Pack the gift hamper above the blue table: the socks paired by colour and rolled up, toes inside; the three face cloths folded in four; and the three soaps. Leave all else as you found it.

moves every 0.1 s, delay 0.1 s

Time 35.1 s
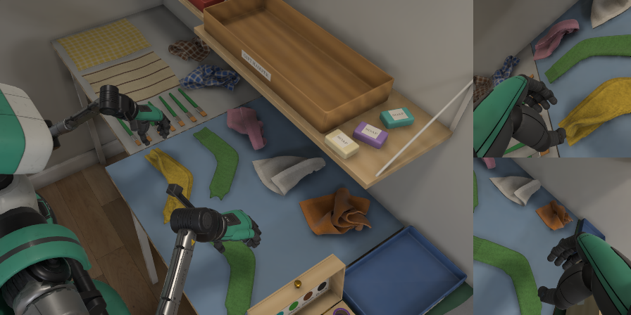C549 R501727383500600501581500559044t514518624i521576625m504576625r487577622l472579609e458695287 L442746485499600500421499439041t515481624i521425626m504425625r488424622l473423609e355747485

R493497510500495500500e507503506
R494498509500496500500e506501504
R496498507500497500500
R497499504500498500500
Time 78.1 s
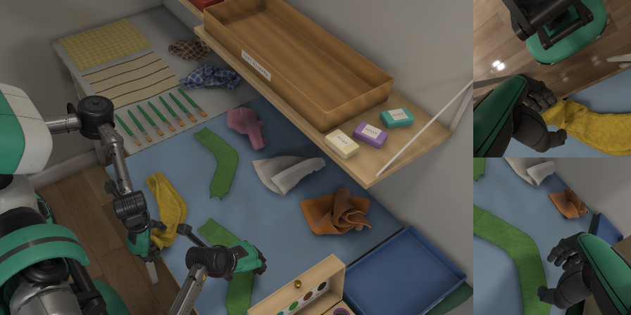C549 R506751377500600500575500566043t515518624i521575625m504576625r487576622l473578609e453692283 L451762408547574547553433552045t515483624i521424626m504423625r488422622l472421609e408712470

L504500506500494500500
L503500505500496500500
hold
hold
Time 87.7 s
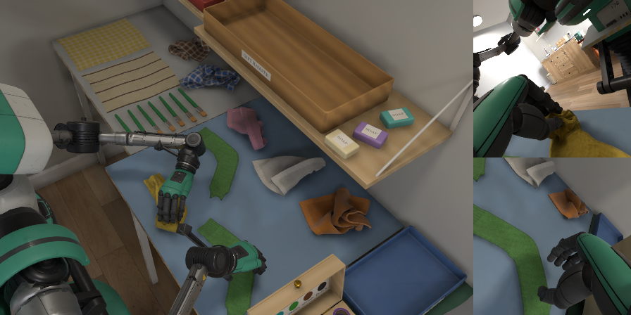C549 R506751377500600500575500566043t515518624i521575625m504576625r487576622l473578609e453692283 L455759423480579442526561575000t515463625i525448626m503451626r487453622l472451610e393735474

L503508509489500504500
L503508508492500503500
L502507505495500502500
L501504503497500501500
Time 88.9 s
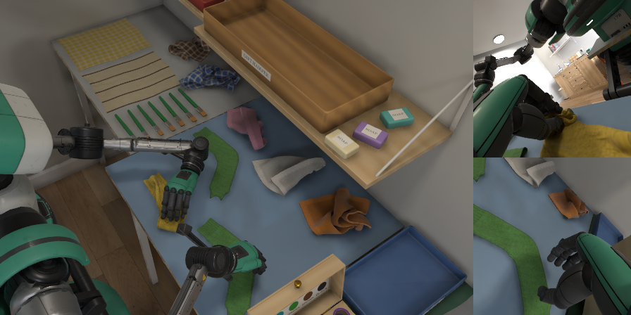C549 R506751377500600500575500566043t515518624i521575625m504576625r487576622l473578609e453692283 L456762426477569432522572566000t515463625i525448626m503451626r487453622l472451610e395736470

L501505505502500499500t502480492i495512495m501504497r500497500l500497500e503494502
L501503504506500498500t501492497i496502498m501496499r500492500l499493500e500491509
L500500502511500496500t500496499i497501499m501497499r500494500l500494500e497489515
L500499501514500495500t501504500i499493500m501492499r500490500l500491500
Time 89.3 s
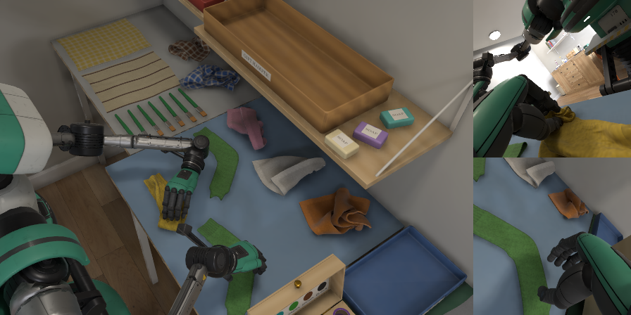C549 R506751377500600500575500566043t515518624i521575625m504576625r487576622l473578609e453692283 L456764428478574436524568570001t514462624i522445627m504447626r487448622l472447610e396734471

L500499502515500494500t501502500i499498498m500496499r500496500l500495500
L500500502515500494500t501507500i499493498m500491500r500492500l501493500
L500500502516500495500t500503500i500497498m500495500r500497500l501497500
L501500502516500495500t500506500i500492498m501490500r500493500l500493500
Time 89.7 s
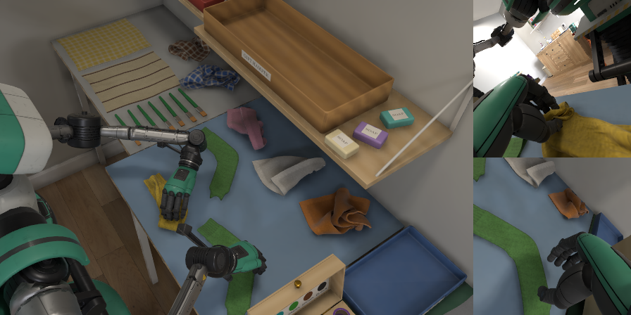C549 R506751377500600500575500566043t515518624i521575625m504576625r487576622l473578609e453692283 L457764429484587454528549583013t515467624i521439625m504439625r487440622l472439610e393731477

L501499502515500494500t500503500i500496500r500496500
L500499502514500494500t500508500i500493501m500488500r500491500l500492500e498488510
L500498502514500495500t500505500i500497501m500492500r500495500
L500498502513500496500t500508500i500493501m500493500r500493500l500493500
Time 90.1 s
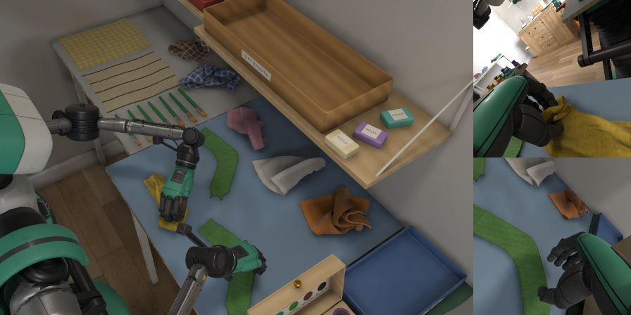C549 R506751377500600500575500566043t515518624i521575625m504576625r487576622l473578609e453692283 L457764431492597477532524592030t515474624i521431625m504426625r487431622l472430610e392725482

L500499501511500496500m500500501
L500498500510500496500i500495501m499503501
L500499499508500497500
L500499499505500498500i500499500
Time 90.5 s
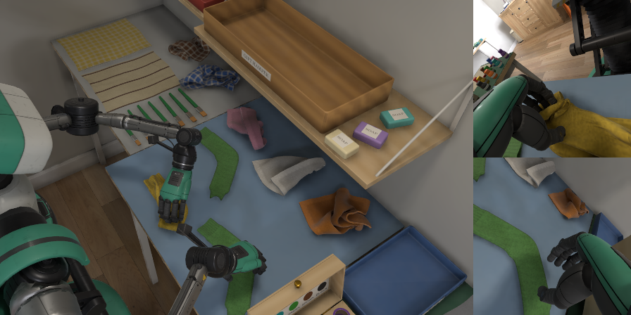C549 R506751377500600500575500566043t515518624i521575625m504576625r487576622l473578609e453692283 L458764432497600492532508594038t515479624i521425626m504427626r487427622l472425610e393722483

Li500501499m500502499
Li500502499
Li500502500
hold
Lm500500501
Li500501500
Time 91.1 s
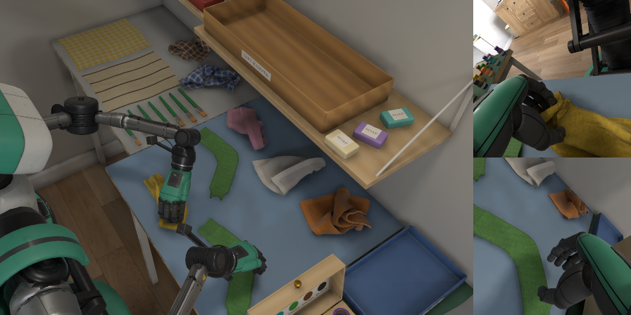C549 R506751377500600500575500566043t515518624i521575625m504576625r487576622l473578609e453692283 L458764431498600494532507594036t515479624i521427625m504428625r487427622l472425610e393722483

hold
hold
hold
Lm500499499
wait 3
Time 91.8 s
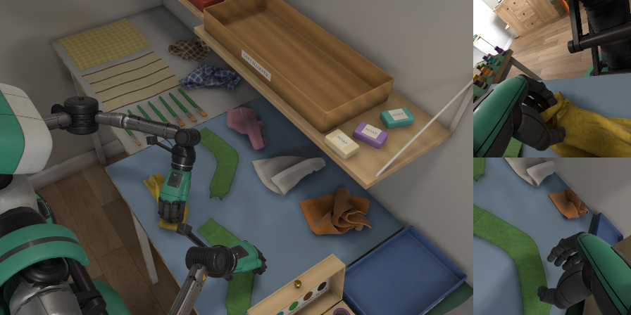C549 R506751377500600500575500566043t515518624i521575625m504576625r487576622l473578609e453692283 L458764431498600494532507594037t515479624i521427625m504427625r487427622l472425610e393722483

hold
Lm500500501
hold
hold
Li500501500
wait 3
L500499502501500500500
L501499504502500499500t500501501i500499500m500499500r500499500l500498500
L502498506504500499500
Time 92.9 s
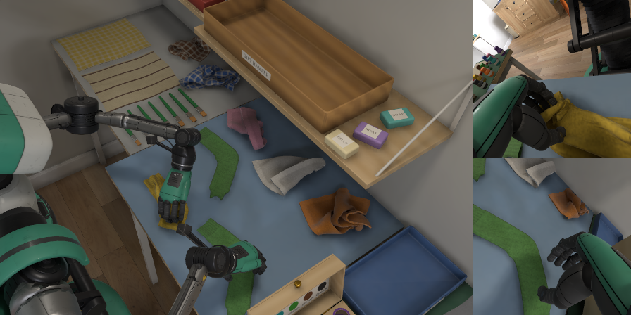C549 R506751377500600500575500566043t515518624i521575625m504576625r487576622l473578609e453692283 L458764432498600495532505594037t515479624i521428625m504427626r487427622l472425610e393722484

L502497507504500499500t500502500i500497500m500498500r500498500l500498500
L502495507505500498500
L502494506505500498500i500499500
L502493505505500498500t500501500i500499500m500499500r500499500l500499500
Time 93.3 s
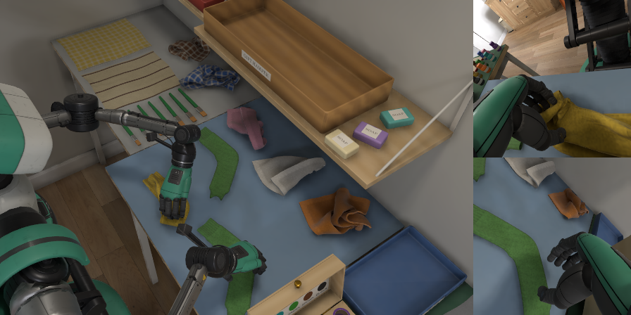C549 R506751377500600500575500566043t515518624i521575625m504576625r487576622l473578609e453692283 L459762435501600502532498595041t515481624i521425626m504425626r487425622l472423610e393719484

L502492504505500498500t500502500i500499500m500498500r500498500l500498500
L501491503505499498500
L500491501505498499500t500502500i500498500m500498500r500498500l500498500
L499492500505497499500i500499500
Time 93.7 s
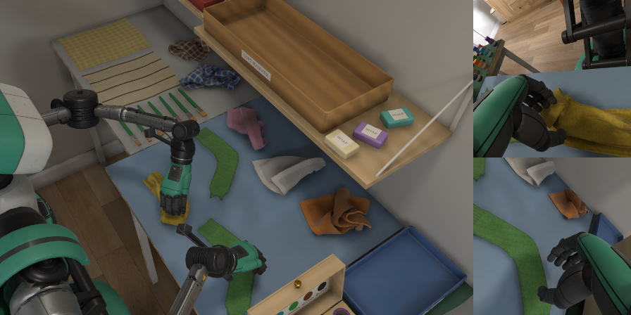C549 R506751377500600500575500566043t515518624i521575625m504576625r487576622l473578609e453692283 L460758437503600509531491595044t515483624i521424626m504423626r487423622l472421610e393717485

L499491499506497498500t500502500i500498500r500498500l500498500
L498491498506496498500i500499500
L498491497505496498500m500499500
L498493498504497499500
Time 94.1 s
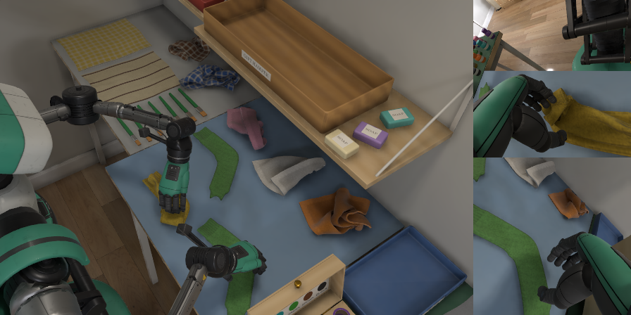C549 R506751377500600500575500566043t515518624i521575625m504576625r487576622l473578609e453692283 L459755436505598517525482595047t515484624i521422626m504422626r487421622l472419610e393714486

L498494498503498499500
hold
hold
hold
